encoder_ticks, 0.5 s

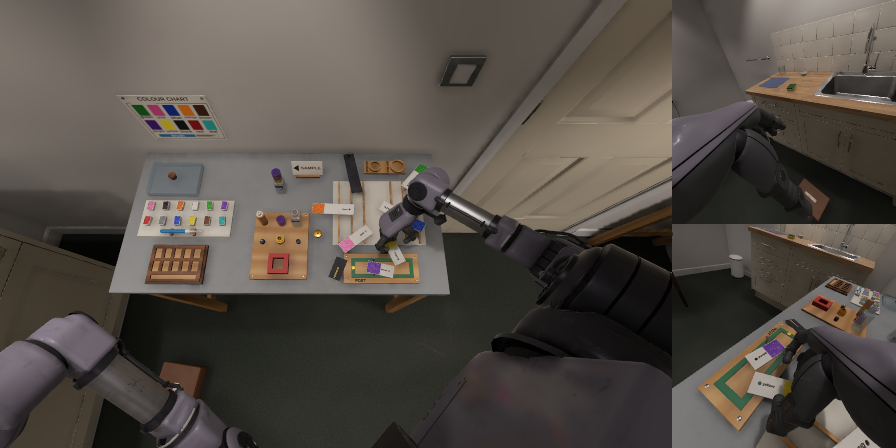R joints -17 36 99 72 -79 -54, 257 -345 48, -36 10 -93, 49 87 -10, 28, tips 16 17 108, 24 76 110, 5 44 74, -11 40 66, -27 38 59. L joints 20 -1 105 -47 -100 85, 509 394 335, 40 14 -91, 12 -99 -10, 96, tips 15 12 123, 26 -105 124, 5 -106 125, -16 -106 122, -40 -102 103. Torso joints 730. Base. Camera 200 -40 887, 26 -26 -93, -71 -71 0
1857,2455,3177,2869,1150,1437,28,16,17,108,24,76,110,5,44,74,-11,40,66,-27,38,59,2274,2039,3239,1518,909,3020,96,15,12,123,26,-105,124,5,-106,125,-16,-106,122,-40,-102,103,730,0,0,2048

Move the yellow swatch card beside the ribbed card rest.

1892,2400,3082,2832,1158,1366,28,15,16,109,24,75,110,5,44,73,-11,40,66,-27,38,59,2273,2039,3239,1518,909,3020,96,15,12,123,26,-105,124,5,-106,125,-16,-106,122,-40,-102,103,730,0,0,2048
